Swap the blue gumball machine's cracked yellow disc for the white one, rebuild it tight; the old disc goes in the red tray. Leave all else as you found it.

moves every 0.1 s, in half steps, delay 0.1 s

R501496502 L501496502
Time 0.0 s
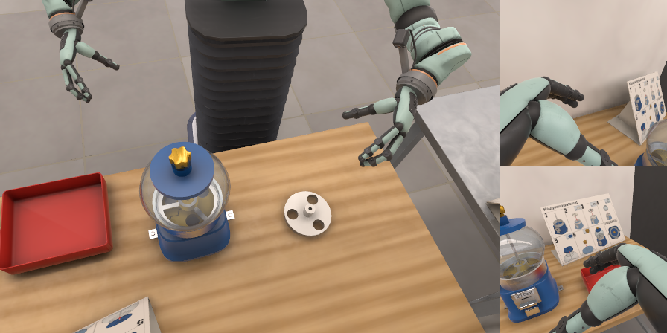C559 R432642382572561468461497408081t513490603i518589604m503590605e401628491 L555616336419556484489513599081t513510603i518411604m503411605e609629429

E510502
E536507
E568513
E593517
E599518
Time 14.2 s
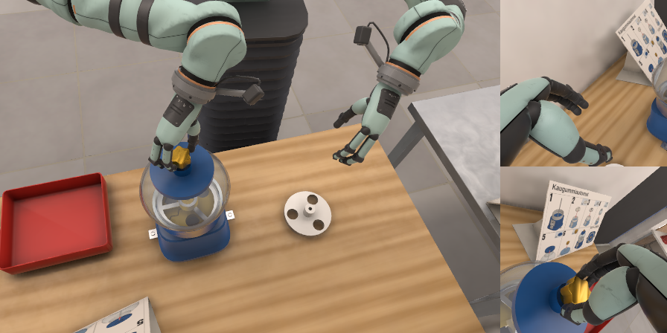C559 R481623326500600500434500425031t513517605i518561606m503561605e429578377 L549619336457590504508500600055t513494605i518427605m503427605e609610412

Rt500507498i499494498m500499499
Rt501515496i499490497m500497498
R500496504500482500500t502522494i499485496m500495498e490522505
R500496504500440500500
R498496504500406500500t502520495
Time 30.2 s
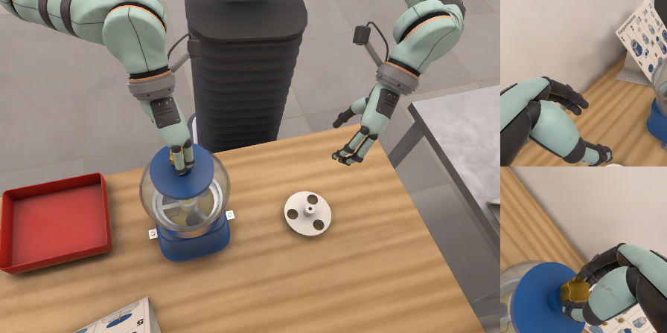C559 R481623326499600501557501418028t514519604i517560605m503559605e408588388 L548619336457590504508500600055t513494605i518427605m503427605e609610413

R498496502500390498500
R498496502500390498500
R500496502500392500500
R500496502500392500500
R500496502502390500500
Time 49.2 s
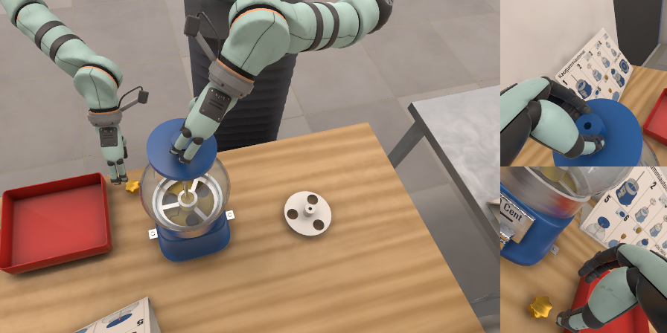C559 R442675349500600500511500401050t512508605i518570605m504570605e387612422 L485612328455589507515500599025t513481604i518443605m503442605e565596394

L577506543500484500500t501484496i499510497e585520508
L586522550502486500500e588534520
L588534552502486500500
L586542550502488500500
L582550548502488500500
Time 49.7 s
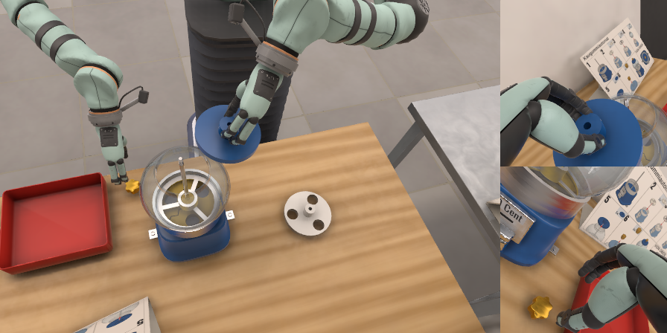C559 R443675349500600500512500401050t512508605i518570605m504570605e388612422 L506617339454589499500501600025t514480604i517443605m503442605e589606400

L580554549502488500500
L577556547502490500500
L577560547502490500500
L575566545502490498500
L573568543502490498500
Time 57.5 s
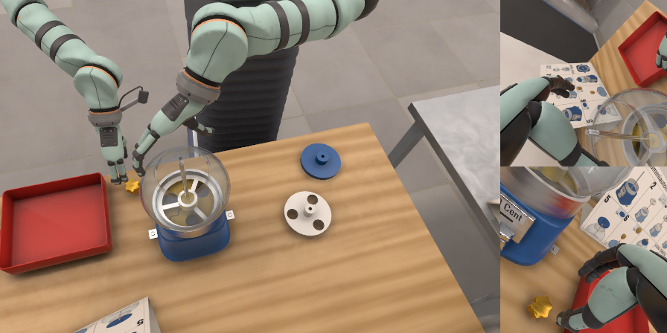C559 R442675349500600500511500401050t512508605i518570605m504570605e388612422 L480627328510598482580503560081t513527594i517395594m503395596e553590393

L508548493i500505504m500506504
L508540495
L504524498t500497502i500505504m500505504
L504510500t500497502i500506504m500505503
Lt500497502i501507504m500505503
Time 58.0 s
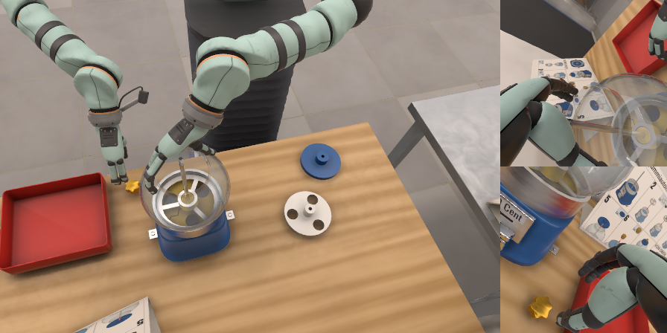C559 R442675349500600500511500401050t512508605i518570605m504570605e387612422 L481637326510598482580503560081t513523596i517401599m503402601e552594395

L502496504t500497502i501507504m500506503
Lt500496502i500506504m500505503
Lt500496502i500501500m500505502
Lt500496502m500505502
Lt500501499m500505501
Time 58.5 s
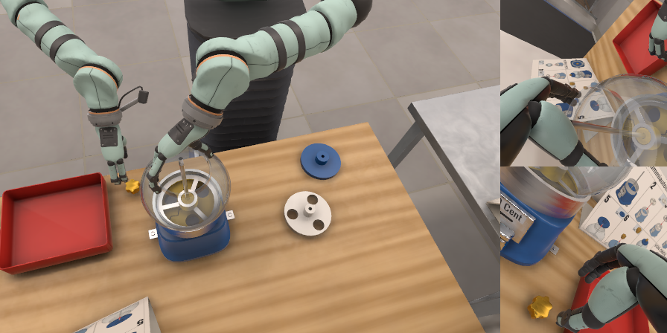C559 R442675349500600500511500401050t512508605i518570605m504570605e388612422 L481636326510598482580503560081t513519599i518405602m503409604e552594395

Lt500499500i500505502m500499500
Lt500494502i500511504m500501500
Lt500486505i500514505m500503501
hold
Li500512504
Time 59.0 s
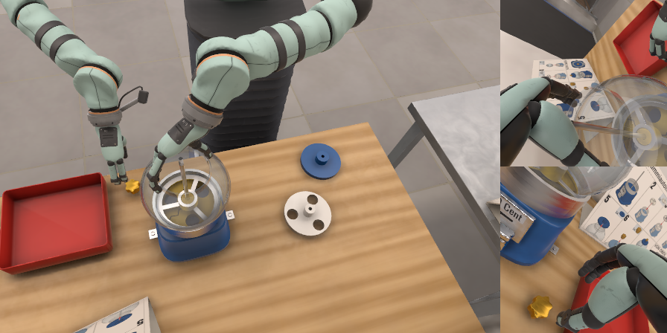C559 R442675349500600500511500401050t512508605i518570605m504570605e388612422 L481636326510598482580503560081t513517600i518407603m503410605e552594395

Li500513504m500504500
Lt499488503i499514504m500505500
L504490502t499487503i499515505
L504472502
L502444502
L502418506
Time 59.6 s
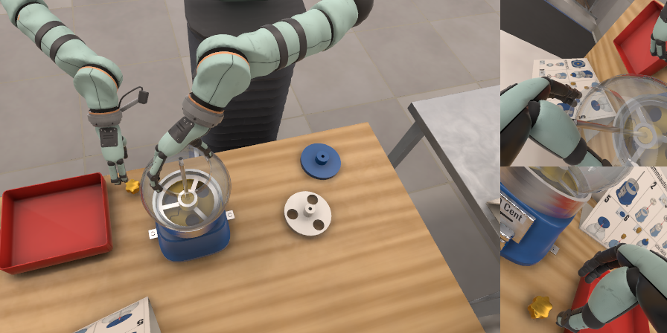C559 R442675349500600500511500401050t512508605i518570605m504570605e388612422 L481634326510598482580503560081t514516600i518407602m503409604e552593394

L500402506i499515505m500506501
L502396506
L502396504
L500398504e486436499
L500404504
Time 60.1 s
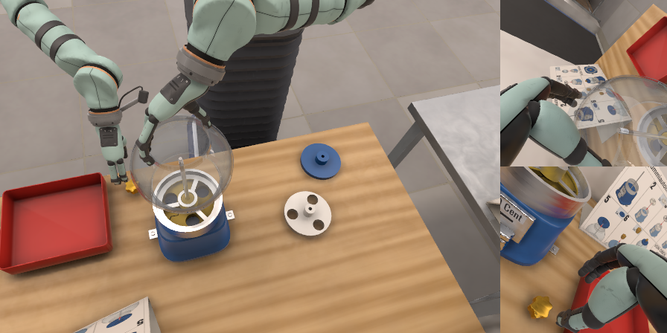C559 R442675349500600500511500401050t512508605i518570605m504570605e387612422 L481607326510598482580503560081t514516601i518407603m503409605e552577392

L502414504
R504492502500502498500 L508426503500498500500
R506486498499506492500 L514440503
R513468487499508484500t500497500i500503500m500503500 L530454502498492500500
R526444474498510478500 L552468500498484500500
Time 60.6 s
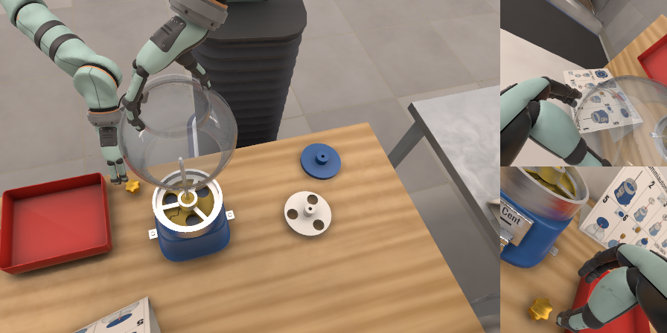C559 R443673348505600500509500400050t512508605i518570605m504570605e387612422 L483587326511598482579502561081t514516601i518407603m503409605e551566393

R544430463498512476500i500503500 L576484501500480500500
R557428454500512474500 L598498499500480500500t497488503m501507501
R569434451500512474500 L608512498500480500500
R577446451498512474500 L608522500502482500500
R577462455498514474500 L606528501502482500500
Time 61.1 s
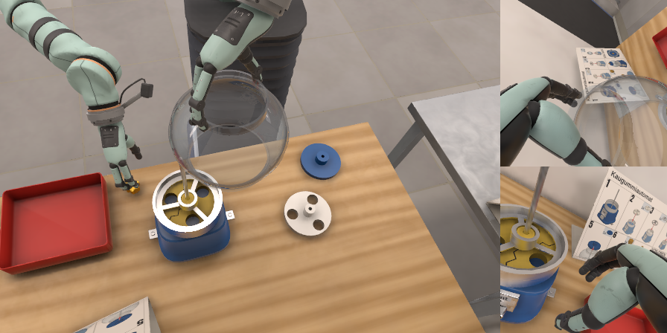C559 R456658337526597499498499400056t512505605i518573605m504573605e392612414 L503586325513598483568503573081t513516600i518407603m503410605e569569391

R573478461498514472500 L604532501500484500500
R556488472498512474500 L602538503500486500500e579526516
R533494488499510480500 L600542503502486500500
R514496497499506488500 L598546503502486500500t499488503
R504498502 L596552503502486498500
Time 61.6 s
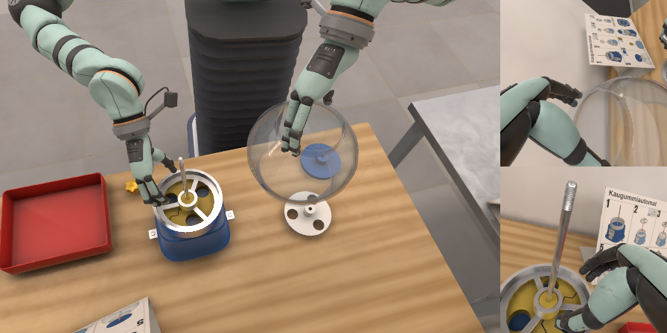C559 R473652327548588494486501401056t512505605i518574605m504573605e403619407 L534598325515598486555504583081t512516600i518407603m504410605e596580397

L592554504500486498500
L590556504500486500500
L590558504502486500500
L588562504502486500500t500489503
L584564504500486500500
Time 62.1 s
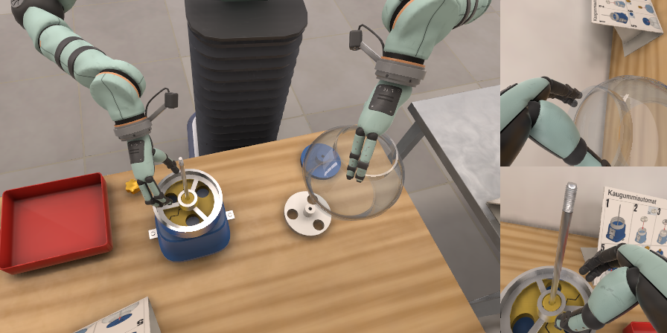C559 R474652327549587494486501401056t512505605i518574605m504573605e403619407 L560615325517598488544503590081t512516600i518407603m504410605e611590406

L581566504500486500500
L579570505500486498500
L577574505500486498500
L575574505500486500500
L571576505500484500500
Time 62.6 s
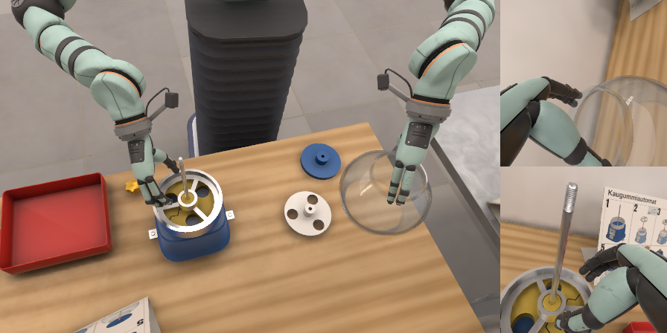C559 R474652327549587494486501401056t512505605i518574605m504573605e403619407 L582635326519598491531503595081t513517600i518407603m504410605e619599416

R500496502 L567580507500484498500
L561584508500484498500
L551582506500486500500
L534572504
L518560503498498500500
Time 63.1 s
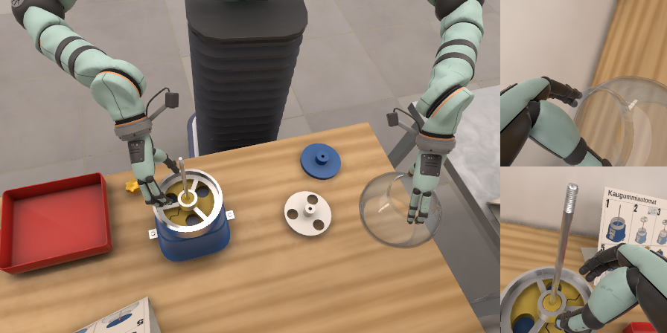C559 R474652327548587494486500401056t512505605i518574605m504573605e403619407 L599659327520598494518502598081t513517600i518407603m504410605e619609421

L506546504
L500534504
L498522502
L498512502
hold
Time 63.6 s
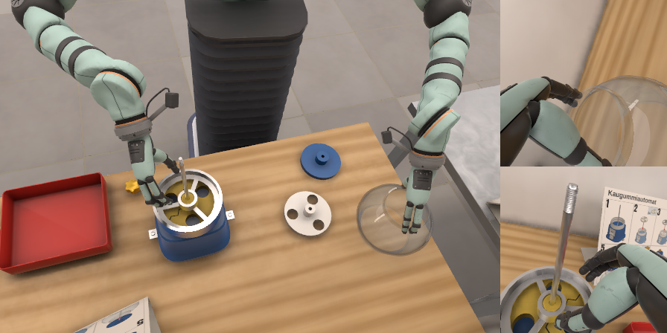C559 R474652327549587494486500401056t512505605i518574605m504573605e403619407 L600670327519598493518503598081t513517600i518407603m504410605e617613422

hold
hold
R508512501 Lt499492502i499511504m500505501
R518528499t500502500i500497500m500497500 L498500502500498500500t500497501i500504502m500502501
R524538498t500504500i500495500m500495500 Lt500501500i500499500m500499500
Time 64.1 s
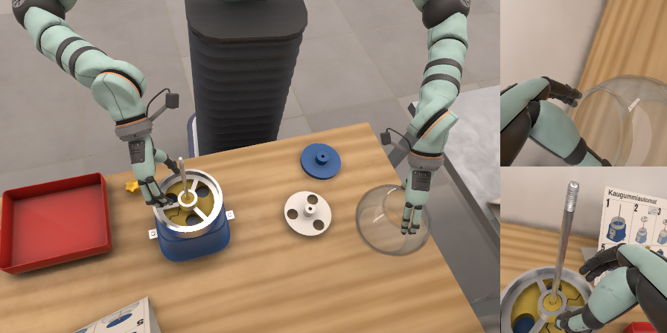C559 R475655327549587494486501401056t512505605i518574605m504573605e405622406 L600670327520598493518503598081t513517600i518407603m503410605e617613422

R526544498i500495500 L500498502t501501499i500499499m500499499
R524540498t500504500i500495500m500495500 Lt501502499i500498499m500498498
R518530501t500503500i500495500m500495500 L498496502t500502498i500498498m500498498
R510514501t500504500i500495500m500495500 L496480504t500504497i500493495m500493496
R502502502t500504500i500495500m500495500 L492460507t502509493i500486489m500489493
